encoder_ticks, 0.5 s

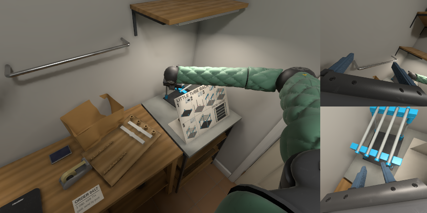R joints 67 58 -84 106 39 -78 92, 826 -402 211, 47 -32 -82, -58 -81 -2, 42. L joints 58 92 -43 143 34 -32 -109, 620 332 680, 91 -40 -7, -39 -92 6, 110. Torso joints 850. Base. Head -22 45. Camera 136 -29 811, 65 -26 -71, -37 -93 0
2814,2704,1091,3248,2490,1162,3090,42,2708,3091,1561,3676,2438,1689,804,110,850,0,0,2048,1800,2557

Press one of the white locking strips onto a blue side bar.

2812,2669,1047,3309,2476,1242,2965,42,2708,3091,1561,3676,2437,1689,804,110,850,0,0,2048,1801,2557
